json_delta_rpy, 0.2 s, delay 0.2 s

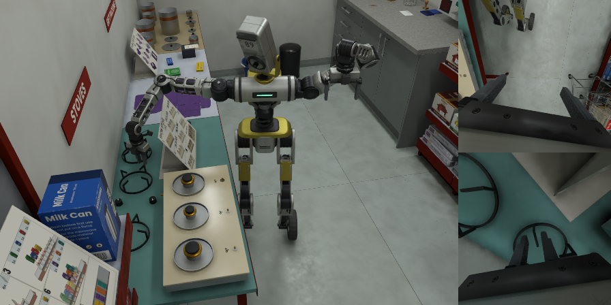R 238 -635 82, 0 0 -100, 41 91 0, 26. L 330 310 490, 0 0 -100, 0 100 0, 110. Base. Camera 1722 -16 1285, -79 -9 -61, -6 100 -6

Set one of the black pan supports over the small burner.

{"right": {"position": {"x": 0.0, "y": -0.3, "z": -13.3}}}
